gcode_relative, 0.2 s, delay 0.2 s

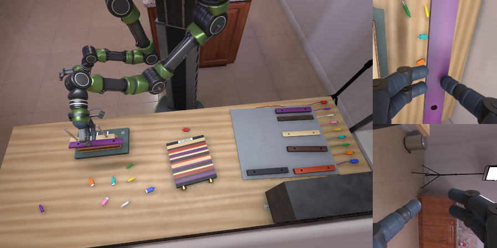R 359 -553 967, 62 -74 -26, 17 -20 97, 34, tips 0 -26 146, 12 25 146, -12 25 146. L 705 -94 1153, 44 16 -88, 79 40 47, 14, tips 0 15 143, 12 -16 145, -12 -16 145. Base. Camera 899 387 1923, -45 -15 -88, -32 95 0

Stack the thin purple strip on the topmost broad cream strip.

T1 G91 G1 X0.0 Y0.0 Z0.0 A0.0 B0.0 C0.0 S34.0
T2 G91 G1 X-5.9 Y-8.1 Z2.3 A-0.2 B1.0 C-0.1 S0.0
